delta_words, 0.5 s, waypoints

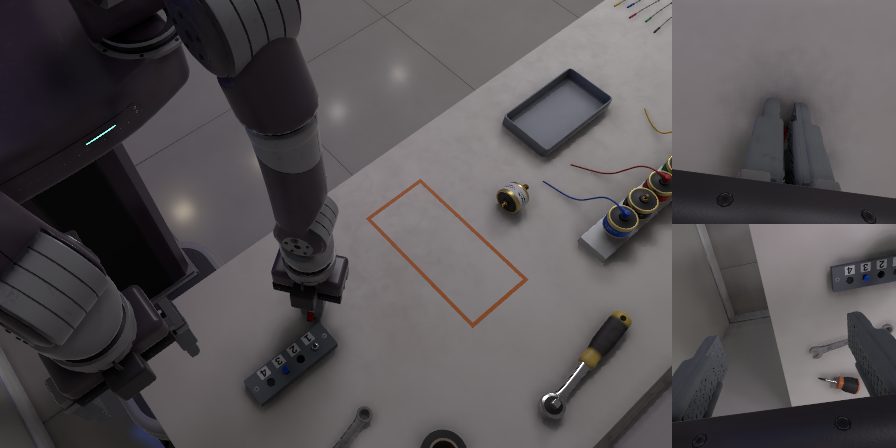R -204 588 156, 0 100 0, 77 0 63, 94. L -46 817 320, -1 100 -7, 97 -1 -24, 9. Camera 1680, -1 87 49, 100 1 0

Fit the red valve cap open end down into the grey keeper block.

R right 0 L right 1 up 15 cw 1 close 2
